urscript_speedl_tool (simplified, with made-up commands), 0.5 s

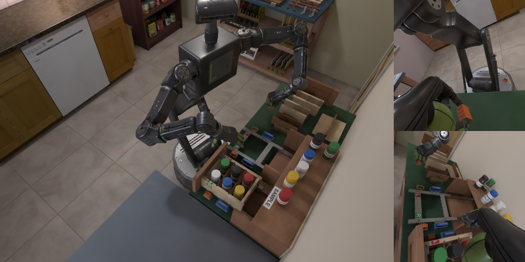R 124 948 658, 0 100 0, 98 0 22, 96, tips 15 -12 123, 21 106 124, 4 106 125, -13 107 122, -28 104 102. L 442 1151 1078, -1 100 1, 100 1 -10, 12, tips 15 -26 124, 15 -63 125, 7 -44 68, -10 -40 61, -21 -39 55. Base. Camera 1213, 0 79 61, 100 1 0

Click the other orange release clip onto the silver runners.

right: speedl(in_tool([-0.001, -0.002, 0.001, 0.00, 0.00, 0.00]), a=5)
right: rq_move(0)
right: set_thumb([0.000, 0.000, 0.000])
right: set_index([0.000, 0.000, 0.000])
right: set_middle([0.000, 0.000, 0.000])
right: set_ring([0.000, 0.000, 0.000])
right: set_little([0.000, 0.000, 0.000])
left: speedl(in_tool([-0.194, -0.114, -0.050, -0.01, 0.00, 0.61]), a=5)
left: rq_move(255)
left: set_thumb([0.000, 0.000, 0.000])
left: set_index([0.000, 0.000, 0.000])
left: set_middle([0.000, 0.000, -0.006])
left: set_ring([0.000, -0.002, -0.005])
left: set_little([-0.002, -0.004, -0.007])
set_base([0.000, 0.000, 0.000])
